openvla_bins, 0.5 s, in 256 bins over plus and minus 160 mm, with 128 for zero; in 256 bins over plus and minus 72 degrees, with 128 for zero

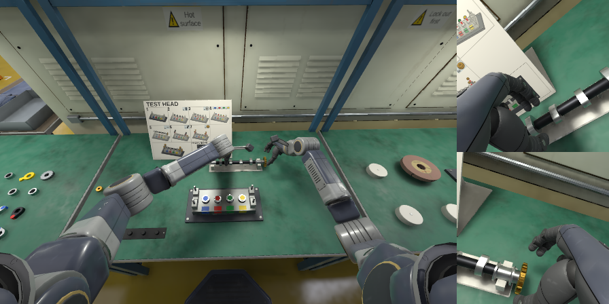R 191 21 810, -38 62 69, 8 -72 69, 68, tips 15 5 124, 24 88 125, 6 88 125, -10 40 66, -21 39 60. L -11 32 801, 0 66 75, 3 75 -66, 41, tips 15 -18 124, 24 -74 125, 6 -74 125, -10 -41 66, -21 -39 59. Base. Camera 709, 0 -66 -76

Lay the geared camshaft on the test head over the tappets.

128 128 128 128 128 128 180 128 128 128 128 128 128 128 128 128 128 128 128 128 128 128 128 127 129 128 128 128 95 128 128 129 128 129 128 128 128 129 128 128 128 128 127 128 128 128 128
